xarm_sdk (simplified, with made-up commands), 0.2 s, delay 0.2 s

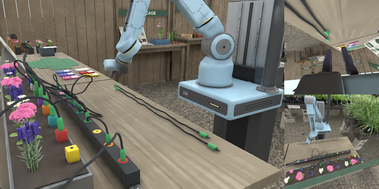R 431 -236 93, -5 -67 -74, 99 -12 5, 23. Base. Camera 886 799 352, -47 -83 -30, -87 49 0
arm.set_servo_cartesian([430.9, -235.7, 92.7, 176.2, 41.9, 80.4])
arm.set_gripper_position(277)
base.move(0.0, 0.0, 0.0)

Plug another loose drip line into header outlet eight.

arm.set_servo_cartesian([407.9, -241.9, 50.1, 178.8, 43.7, 85.9])
